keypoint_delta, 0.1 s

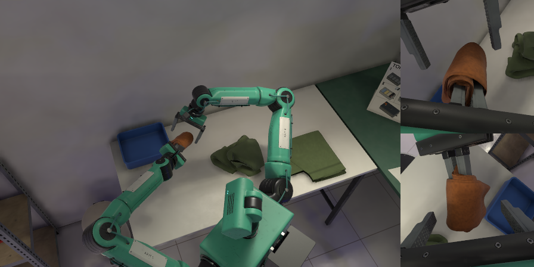R -78 1295 955, -37 89 -28, -88 -24 40, 108. L -99 1326 922, 29 40 87, 63 60 -49, 7. Base. Camera 1650, -1 80 60, 100 1 0

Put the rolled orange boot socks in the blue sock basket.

R495512497497498501504501497 L500500500495496503504504497
